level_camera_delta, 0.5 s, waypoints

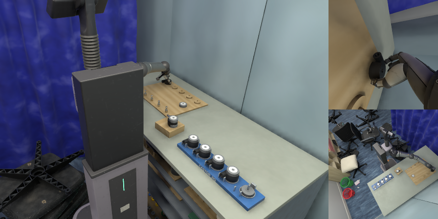R 60 728 1661, 46 87 19, -37 0 93, 31, tips 13 9 105, 13 69 106, 5 37 54, -8 35 49. Base. Camera 763, 2 51 86, 100 -4 0

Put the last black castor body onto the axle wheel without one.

R499475500500500500485t501520497i502479496m500501499r500501499 B500500500
